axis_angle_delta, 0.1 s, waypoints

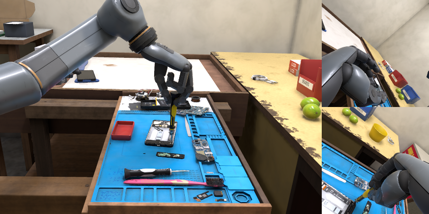R 749 -163 126, 7 -2 -100, 88 -48 7, 3, tips 16 35 123, 24 56 125, 6 54 125, -14 43 56. L 548 23 160, 89 -45 -2, -45 -89 -5, 43, tips 17 -17 124, 26 -76 125, 6 -76 125, -13 -40 67. Camera 451 -746 353, 39 85 -36, 91 -40 3

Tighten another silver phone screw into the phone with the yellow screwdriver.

right position: 0.0 0.1 -0.2; rotation: -0.02 -0.01 -1.00 25.0; gripper: 0.0; thumb: 0.1 1.1 -0.3; index: 0.0 -0.7 -0.3; middle: 0.0 -0.5 -0.2; ring: 0.0 0.0 0.0
left position: 0.1 0.0 0.0; rotation: 0.96 0.13 0.24 0.3; gripper: 4.2; thumb: 0.0 0.0 0.0; index: 0.0 0.0 0.0; middle: 0.0 0.0 0.0; ring: 0.0 0.0 0.0
